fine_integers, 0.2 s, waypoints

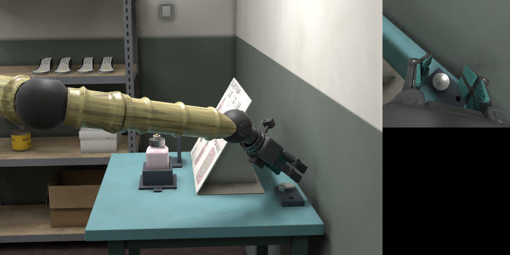R 1066 -451 77, 75 22 -62, 28 -96 0, 71. Base. Camera 453 -1813 553, 23 94 -24, 97 -24 -1
106590,-45111,7716,-26952,-3919,-13031,7106,0,0,0

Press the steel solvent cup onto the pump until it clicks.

106666,-44834,7348,-26924,-3887,-13071,7104,3,0,3
